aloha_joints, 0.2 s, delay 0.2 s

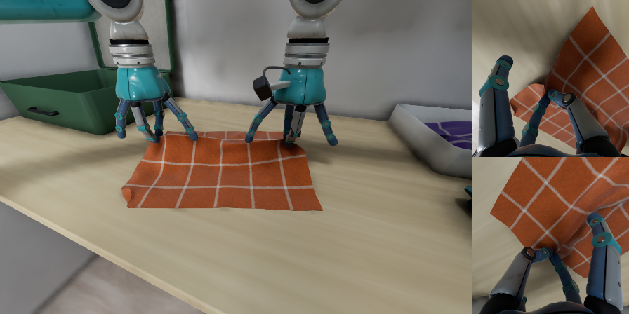R joints 95 34 -95 91 -82 69 -105, 461 -74 858, 0 0 -100, 100 -2 0, 0, tips 0 -4 122, 75 0 122, 0 6 120, -83 0 119. L joints 66 47 -61 100 -102 93 64, 467 190 857, 0 0 -100, 100 1 0, 0, tips 0 4 124, 75 0 121, 0 -9 124, -76 0 122. Torso joints 403. Base. Head 4 34. Camera 166 6 1013, 83 6 -56, 7 -100 0
[1.156, 0.816, -1.062, 1.740, -1.785, 1.618, 1.113, 0.00, 0.000, 0.004, 0.124, 0.075, 0.000, 0.121, 0.000, -0.009, 0.124, -0.076, 0.000, 0.122, 1.663, 0.587, -1.661, 1.587, -1.436, 1.206, -1.832, 0.00, 0.000, -0.004, 0.122, 0.075, 0.000, 0.122, 0.000, 0.006, 0.120, -0.083, 0.000, 0.119, 0.403, 0.000, 0.000, 0.000, 0.071, 0.593]

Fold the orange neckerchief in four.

[1.202, 0.863, -1.013, 1.846, -1.705, 1.690, 1.186, 0.00, 0.000, -0.026, 0.100, 0.075, 0.000, 0.122, 0.000, 0.030, 0.088, -0.076, 0.000, 0.122, 1.732, 0.643, -1.617, 1.686, -1.385, 1.261, -1.789, 0.00, 0.000, 0.020, 0.101, 0.075, 0.000, 0.122, 0.000, -0.026, 0.091, -0.085, 0.000, 0.117, 0.403, 0.000, 0.000, 0.000, 0.071, 0.592]
